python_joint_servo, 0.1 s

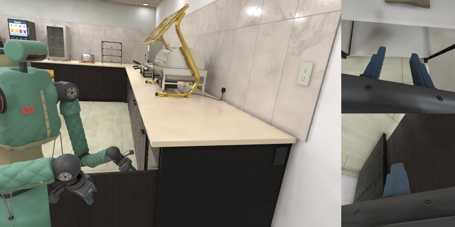R joints 69 43 -67 95 92 -81 -46, 829 -166 669, -2 41 -91, -100 -5 0, 0. L joints 2 9 -9 122 -22 -90 -140, 678 301 488, 58 42 -70, 58 -82 -1, 44. Torso joints 386. Camera 1428 -616 1248, -49 83 -28, 85 52 8
right.servo_j([1.202, 0.757, -1.175, 1.654, 1.612, -1.417, -0.801])
right.gripper.move(0.000)
left.servo_j([0.034, 0.159, -0.160, 2.136, -0.391, -1.562, -2.442])
left.gripper.move(0.044)
torso.move(0.386)

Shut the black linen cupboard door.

left.servo_j([-0.035, 0.204, -0.092, 2.248, -0.242, -1.653, -2.542])
left.gripper.move(0.054)
